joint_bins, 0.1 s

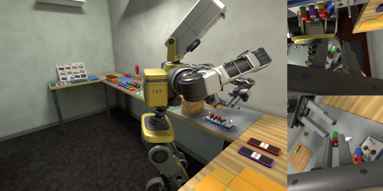R joints 108 -10 -121 127 -141 97 -14, 365 52 148, 87 13 -48, -8 -92 -38, 12. L joints 85 17 -105 50 -31 105 39, 426 72 132, -76 -42 -50, 29 -90 32, 24. Torso joints 394. Base. Camera -160 -718 498, 4 94 -33, 100 -6 -4

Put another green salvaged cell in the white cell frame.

129 136 133 128 138 114 116 1 129 129 127 122 119 132 113 56 128 128 128 128
